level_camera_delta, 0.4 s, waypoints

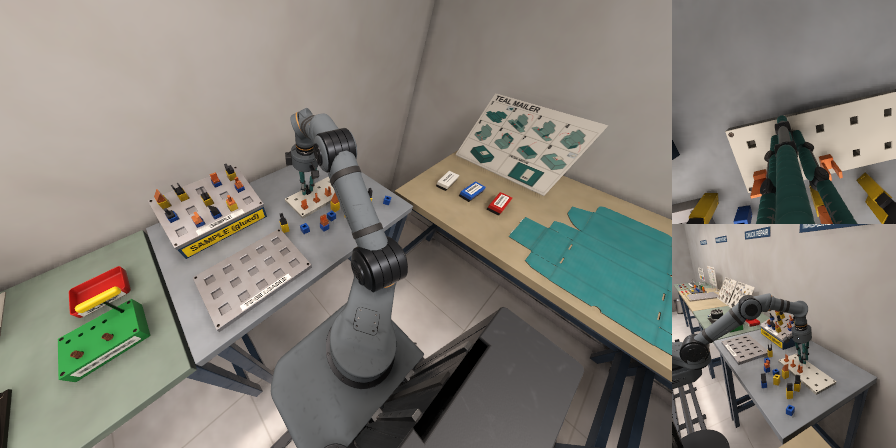R -127 620 738, -9 99 11, 34 -8 94, 26. Base. Camera 653, 0 75 66, 100 0 0

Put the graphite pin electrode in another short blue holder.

R500482500500500500490 B500500500
